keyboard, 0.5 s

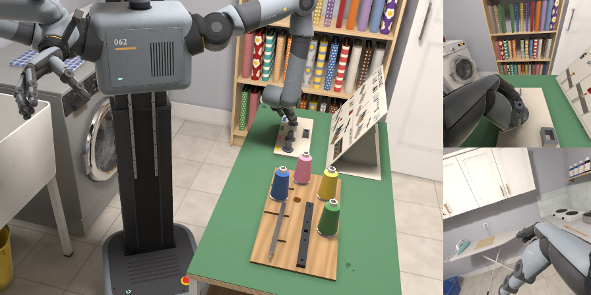R -315 424 818, 56 55 -62, -67 -14 -73, 96, tips 17 -13 122, 29 106 123, 6 107 125, -18 107 121. L 320 852 1556, 53 84 7, 12 0 -99, 16, tips 17 -29 123, 25 -63 125, 6 -61 124, -13 -42 57. Base. Camera 916, 2 54 84, 100 -4 0

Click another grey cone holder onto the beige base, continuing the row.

L> f5 x15 thumb -1 0 0
